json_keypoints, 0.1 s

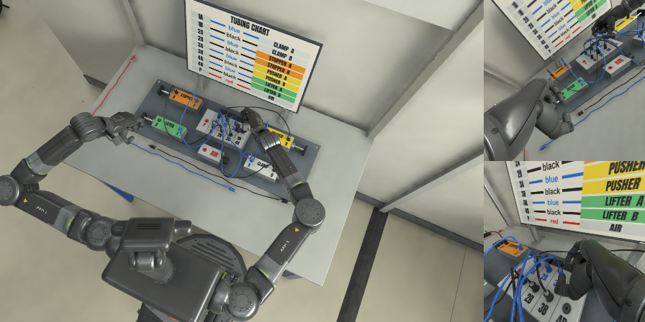R 646 73 906, -6 71 -70, 98 17 9, 16, tips 18 25 106, 17 69 108, 7 43 74, -10 41 66, -21 40 59. L 386 361 1016, -3 -12 -99, -99 13 1, 13, tips 18 -27 107, 18 -66 108, 7 -43 74, -10 -40 66, -22 -40 59. Base. Camera 79 -202 2094, 33 15 -93, 42 -91 0
{"right": {"points": [652.8, -12.0, 991.0, 628.3, 70.0, 904.9, 663.4, 75.9, 908.0], "thumb": [17.6, 25.2, 106.5], "index": [17.1, 68.7, 107.9], "middle": [6.6, 43.1, 74.5], "ring": [-9.9, 40.7, 65.9], "little": [-21.5, 39.5, 59.3]}, "left": {"points": [389.3, 376.3, 1134.8, 370.0, 363.5, 1015.9, 402.3, 359.3, 1015.6], "thumb": [17.6, -27.1, 106.6], "index": [17.6, -66.2, 107.7], "middle": [6.5, -43.3, 74.0], "ring": [-9.6, -39.9, 66.2], "little": [-21.7, -39.6, 59.1]}, "base": [0.0, 0.0, 0.000]}

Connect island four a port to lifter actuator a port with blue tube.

{"right": {"points": [652.1, -31.5, 1030.0, 627.5, 48.7, 942.3, 662.5, 54.7, 945.2], "thumb": [17.5, 25.1, 106.5], "index": [16.5, 68.0, 107.8], "middle": [6.6, 43.1, 73.7], "ring": [-9.9, 40.7, 66.0], "little": [-21.3, 39.5, 59.3]}, "left": {"points": [436.0, 365.5, 1120.1, 418.9, 362.4, 1000.2, 451.3, 360.5, 1000.0], "thumb": [18.0, -27.7, 106.6], "index": [17.6, -66.1, 107.7], "middle": [6.6, -43.7, 73.4], "ring": [-9.7, -39.8, 66.2], "little": [-21.5, -39.6, 59.2]}, "base": [-0.1, 0.0, 0.000]}
